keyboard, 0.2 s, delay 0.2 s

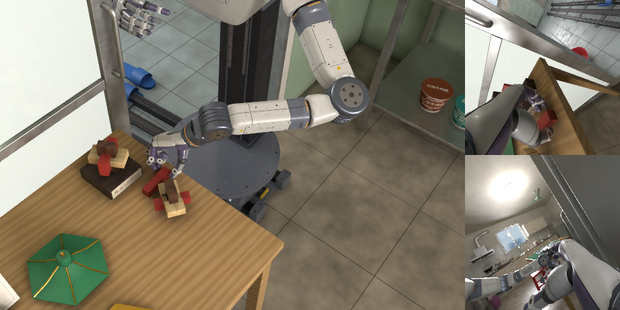R -150 809 1118, 94 15 -31, -23 -39 -89, 96, tips 15 -12 123, 21 106 124, 4 106 125, -13 107 122, -28 104 102. L -124 1062 831, -24 91 -35, 83 0 -56, 37, tips 15 -21 124, 24 -72 125, 6 -73 125, -9 -40 66, -21 -39 60. Camera 1089, 3 77 64, 100 -5 0

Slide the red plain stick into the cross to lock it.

L> x6 thumb 0 -5 0 index 0 5 0 middle 0 4 0
